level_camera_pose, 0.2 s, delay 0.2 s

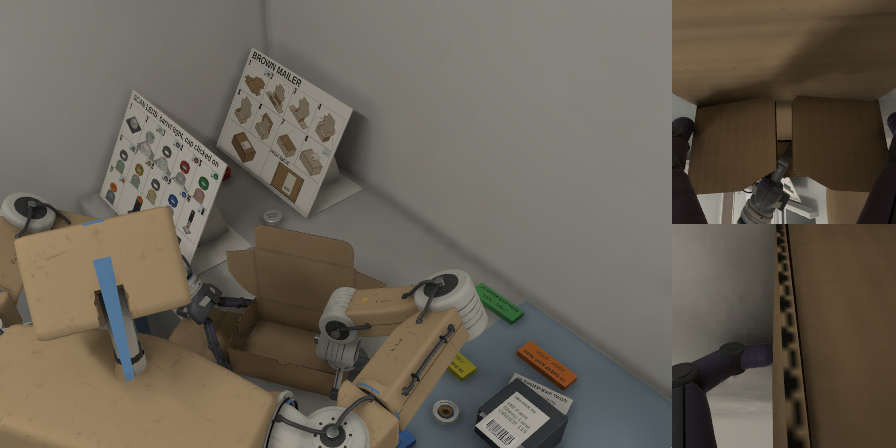R 23 1178 949, 8 85 52, -96 -6 26, 12, tips 0 -15 129, 0 14 130. L -191 1162 998, 68 69 -24, 32 1 95, 126, tips 0 90 137, 0 -82 142. Base. Camera 1983, 0 65 76, 100 0 0
R506794487508585552404494526012t500500500i500500500 L452791500568569476532501595126t500500500i500500500 B500500500

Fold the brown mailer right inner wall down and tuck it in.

R507797487515581556404498529006t500502500i500496499 L452790500568569476532501595126t500497502i500498498
